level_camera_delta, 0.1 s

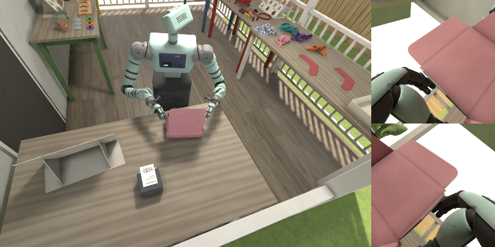R -81 896 727, 41 67 -62, 36 -75 -56, 67, tips 13 0 105, 17 79 106, 3 79 105. L 207 895 754, -29 67 -69, 25 74 62, 66, tips 12 0 105, 18 -79 106, 4 -78 105. Base. Camera 1839, 6 79 61, 100 -7 0

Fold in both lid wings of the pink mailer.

R521500504500500500501t500500500i501501500m500500500 L479499502500501500501t500500500i502500500m500500500 B500500500
